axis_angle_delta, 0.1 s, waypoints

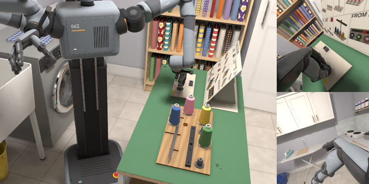R 493 -224 491, 75 37 -55, 52 -85 14, 96, tips 17 -13 122, 29 106 123, 6 107 125, -18 107 121. L 95 517 72, -1 2 -100, 77 -63 -2, 16, tips 17 -30 123, 25 -61 125, 6 -63 124, -13 -42 57. Base. Camera 1367 -145 916, -80 25 -54, 27 96 4

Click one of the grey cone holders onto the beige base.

right position: 0.0 0.0 0.0
left position: 0.2 0.2 0.0; gripper: 0.2; thumb: 0.2 -1.5 -0.4; index: -0.1 0.7 -0.2; middle: 0.0 0.5 -0.2; ring: 0.0 0.1 0.0
base: 0.0 0.0 0.0
